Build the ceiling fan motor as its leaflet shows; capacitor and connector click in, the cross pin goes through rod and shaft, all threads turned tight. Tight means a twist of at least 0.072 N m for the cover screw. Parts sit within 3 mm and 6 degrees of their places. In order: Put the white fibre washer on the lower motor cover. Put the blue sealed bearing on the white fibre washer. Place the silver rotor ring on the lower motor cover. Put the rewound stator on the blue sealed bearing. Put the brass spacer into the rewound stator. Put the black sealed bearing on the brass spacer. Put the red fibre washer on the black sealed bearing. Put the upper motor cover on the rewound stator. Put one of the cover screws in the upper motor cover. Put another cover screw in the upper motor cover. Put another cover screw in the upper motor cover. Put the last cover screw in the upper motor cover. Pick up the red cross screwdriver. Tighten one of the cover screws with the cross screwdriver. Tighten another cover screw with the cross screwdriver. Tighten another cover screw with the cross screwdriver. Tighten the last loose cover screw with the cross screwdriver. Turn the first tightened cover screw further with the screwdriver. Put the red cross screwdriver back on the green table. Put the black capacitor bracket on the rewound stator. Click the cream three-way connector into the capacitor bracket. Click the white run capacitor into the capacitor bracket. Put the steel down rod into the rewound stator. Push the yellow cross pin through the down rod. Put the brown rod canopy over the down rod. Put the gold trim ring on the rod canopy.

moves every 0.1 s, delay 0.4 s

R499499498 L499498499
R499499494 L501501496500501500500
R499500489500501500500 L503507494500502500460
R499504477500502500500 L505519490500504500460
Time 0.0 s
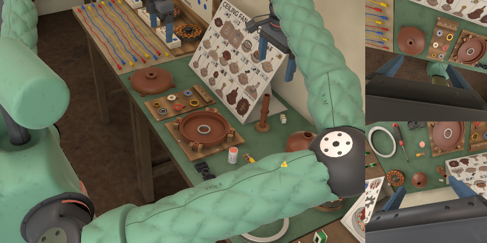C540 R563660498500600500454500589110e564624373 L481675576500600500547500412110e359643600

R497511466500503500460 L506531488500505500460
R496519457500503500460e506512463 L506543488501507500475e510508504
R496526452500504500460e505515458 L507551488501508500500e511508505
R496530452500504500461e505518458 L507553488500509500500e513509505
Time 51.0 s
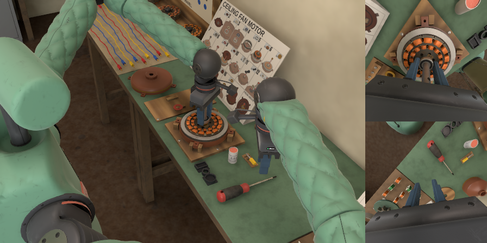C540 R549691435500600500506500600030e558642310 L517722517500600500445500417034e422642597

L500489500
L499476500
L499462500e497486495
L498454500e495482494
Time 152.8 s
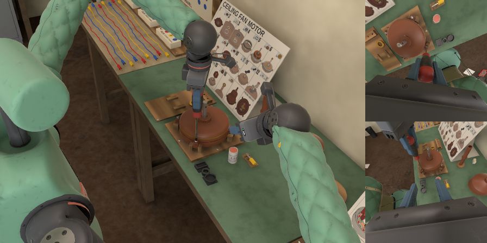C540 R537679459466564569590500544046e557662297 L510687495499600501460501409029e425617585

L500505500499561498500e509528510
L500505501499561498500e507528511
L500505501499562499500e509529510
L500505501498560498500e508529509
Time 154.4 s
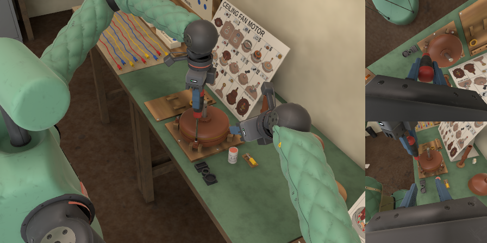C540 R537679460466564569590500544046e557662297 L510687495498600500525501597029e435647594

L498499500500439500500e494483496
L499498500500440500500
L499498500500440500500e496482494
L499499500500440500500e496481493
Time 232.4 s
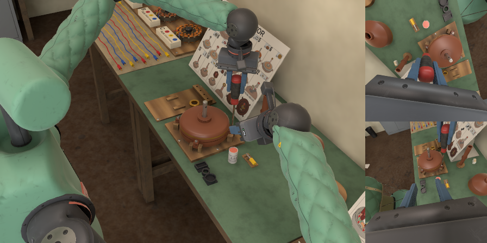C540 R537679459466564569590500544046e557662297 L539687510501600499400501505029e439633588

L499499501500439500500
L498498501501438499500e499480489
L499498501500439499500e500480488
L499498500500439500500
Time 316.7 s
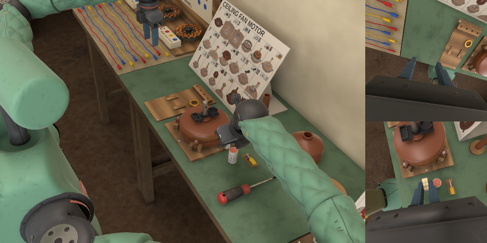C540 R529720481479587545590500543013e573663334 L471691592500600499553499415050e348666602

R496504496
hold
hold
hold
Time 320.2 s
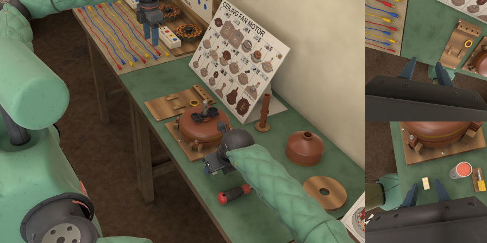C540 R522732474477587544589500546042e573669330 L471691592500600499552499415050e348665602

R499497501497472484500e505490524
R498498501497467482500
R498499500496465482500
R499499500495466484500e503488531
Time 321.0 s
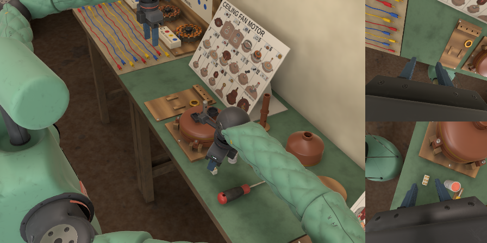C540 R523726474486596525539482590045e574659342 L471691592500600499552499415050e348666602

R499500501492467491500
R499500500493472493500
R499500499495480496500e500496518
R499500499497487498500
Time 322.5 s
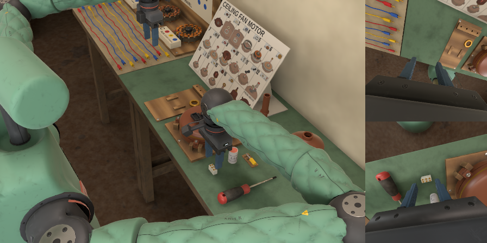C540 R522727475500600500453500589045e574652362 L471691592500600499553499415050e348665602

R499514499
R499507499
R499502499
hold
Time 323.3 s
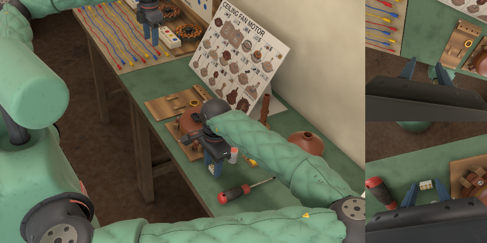C540 R522736475500600500453500589045e576657363 L471691592500600499552499415050e348665602

R500499499500500500471
hold
hold
R499495499
R499489500
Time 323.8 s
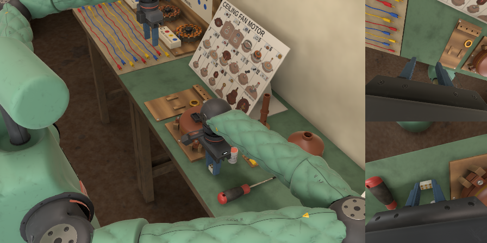C540 R522736475500600500453500589029e576657363 L471691592500600499552499415050e348665602

R498477504e497487506
R496465510
R493456520
R489454529500501500500
R487458538e491477542
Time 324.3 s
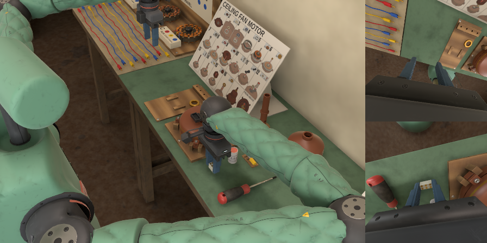C540 R522731476500600500453500589029e575655364 L471691592500600499553499415050e348665602

R485465544e490480548
R483472548e489485553
R483482547501501500500e489493552
R485490542
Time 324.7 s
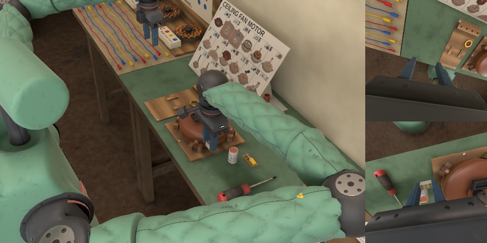C540 R518714487500600500454500589029e572645374 L471691592500600499553499415050e348665602

R488498533
R492501521
R496501511
R497500505
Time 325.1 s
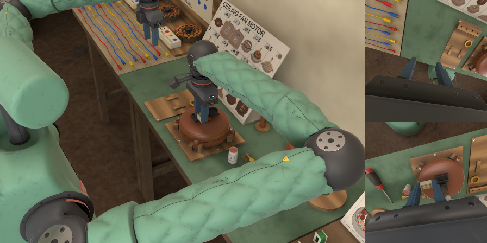C540 R512706507500600500455500589029e568639394 L471691592500600499552499415050e348665602

hold
hold
hold
hold
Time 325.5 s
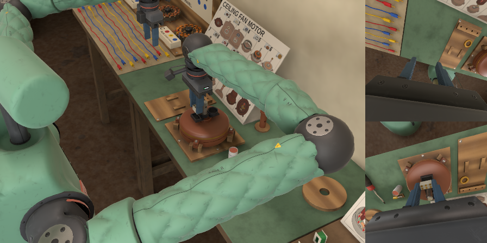C540 R510707513500600500455500589029e566640401 L471691592500600499552499415050e349665602

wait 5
R500503499
R499508499500501499500
R499512499
R499512499
R499510498
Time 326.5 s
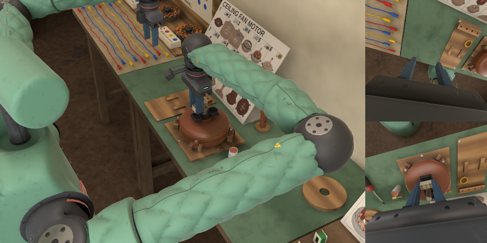C540 R509707514500600500455500589029e566640401 L471691592500600499553499415050e348665602

R499508498501501499500e499503505
R499507498502501496500
R499506499503500494500
R500506499503499494500
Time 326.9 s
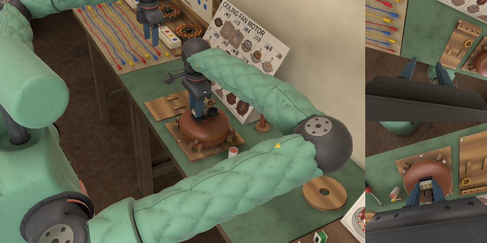C540 R509712514500600500456500590029e567643402 L471691592500600499552499415050e348665602

R500508499503500495500
R500509499502500497500
R500509499500500498500
hold
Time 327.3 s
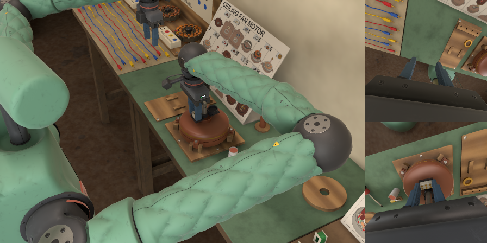C540 R509714514507600503457500590029e566640403 L471691591501600499552499415050e348665602

hold
hold
R500507499499500503513
R500505499498500505500
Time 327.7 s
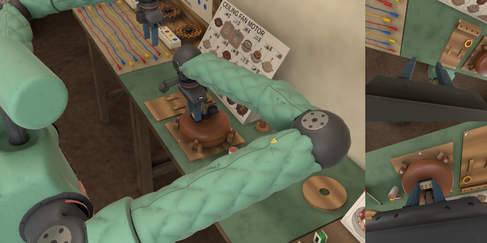C540 R509715514512599506457500590029e565638403 L471691592500600499553499415050e349665602

R500502499497500508500
R499496499496500508500
R499492498497500506500
R498494498
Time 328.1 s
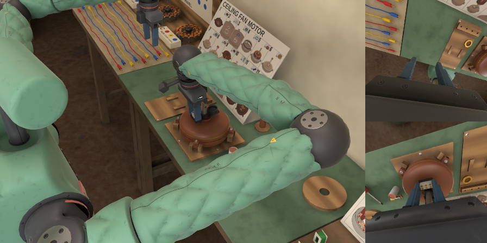C540 R509715514509599504457500590041e565640403 L471691592500600499552499415050e349665603

hold
R499497499
R500493499500500501500
R499487496
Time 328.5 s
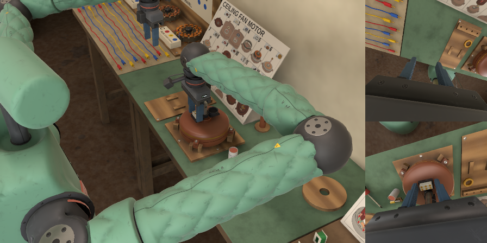C540 R509714514501600500457500590042e567643402 L471691592500600499552499415050e348665602

R498485484500502500500
R498487470500504500500e502490480
R510493459500507500500e507495465
R524501455500508500500e511504455
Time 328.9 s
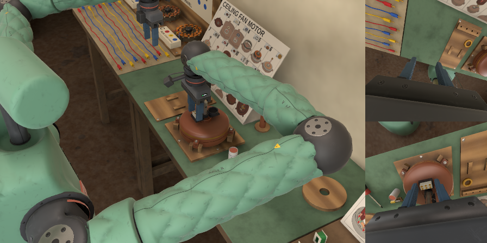C540 R509712513500600500457500590042e567642402 L471691592500600499553499415050e348665602

R537509458500509500500e513513451
R543514464500509500500e511516456
R544518474500508500500e509518465
R541521481499507500500e507518475
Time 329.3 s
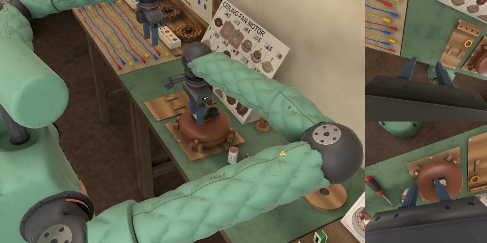C540 R513709499500600500464500593042e569639387 L471691591501600499552499415050e349665602

R534519489500506500500
R525515494500505500500
R516508497
R508504498500501499500
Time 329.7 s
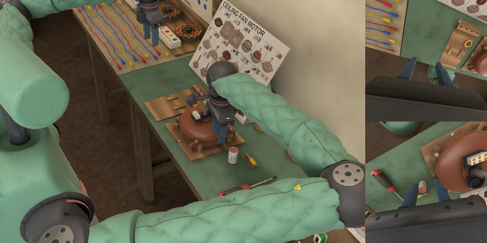C540 R530717488500600500475500597042e573645370 L471691592500600499553499415050e348665602

hold
hold
R500499499
hold
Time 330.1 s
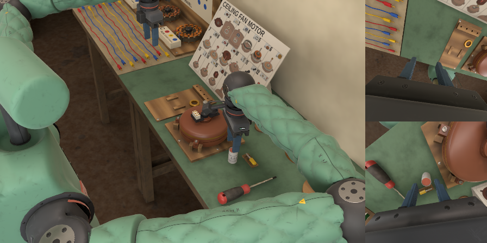C540 R538722486500600500480500598042e574649366 L471691592500600499552499415050e348665602

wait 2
R499505499
R499512499
R499519499
R499521500
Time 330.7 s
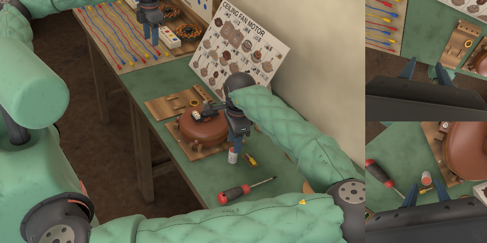C540 R538722486500600500480500598042e574649366 L471691592500600499552499415050e348665602

R499516500
R499509499
R500502499
hold
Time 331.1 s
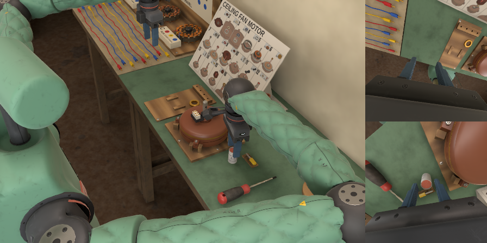C540 R538729486500600500480500598042e575652367 L471691592500600499553499415050e348665602

hold
R499499498500500500460
R499499498500500500460e500499503
R500499499500500500460
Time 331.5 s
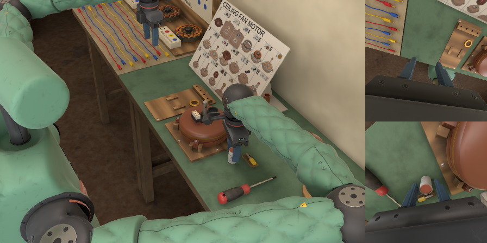C540 R538732486500600500480500598042e575654368 L471691592500600499552499415050e348665602

hold
hold
hold
R499498498500500500473
hold
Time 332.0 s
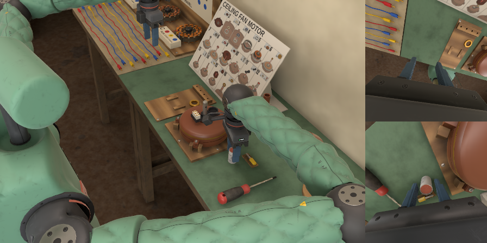C540 R538732486500600500480500598042e575653368 L471691592500600499552499415050e348665602

R499497499
R500492500
R499485501
R497472505
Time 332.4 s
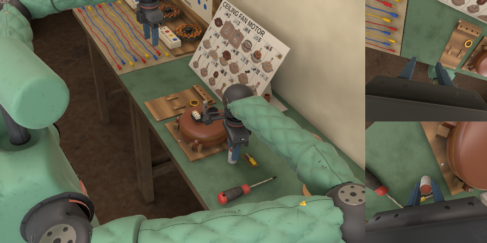C540 R538732486500600500480500598026e575653368 L471691592500600499553499415050e348665602

R494461511
R490455521e493479523
R486455529e491477533
R482459536e490480541
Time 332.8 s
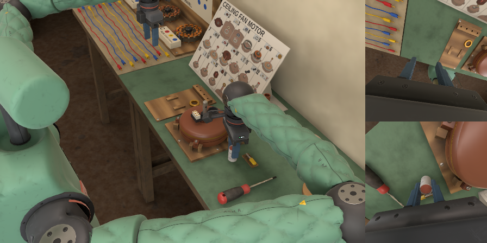C540 R538728487500600500480500598026e574651368 L471691592500600499552499415050e348665602

R481466541e489484546
R480476543
R480484541
R484493533
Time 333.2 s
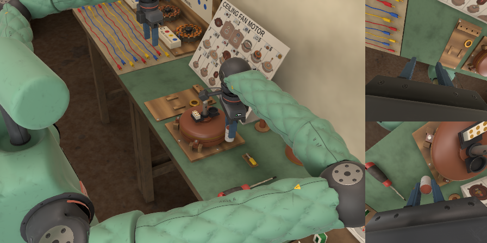C540 R534710497500600500480500598026e571641379 L471691592500600499553499415050e348665602

R488499525
R493501514
R495501507
hold
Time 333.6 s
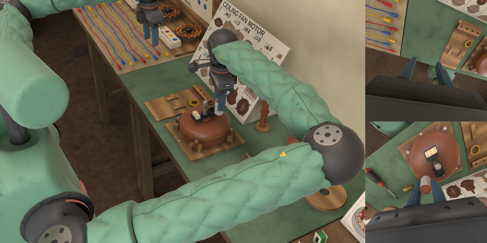C540 R526702514500600499480501598026e566637397 L471691592500600499552499415050e349665602

R499499500
hold
R500499499
hold
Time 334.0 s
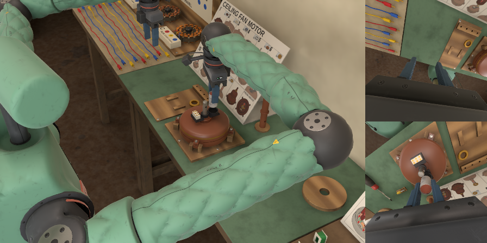C540 R523702520500600500480500598026e565638401 L471691592500600499552499415050e348665602

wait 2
R500503499
R501508499e501506505
R501512499e502508504
R501511499e502509505
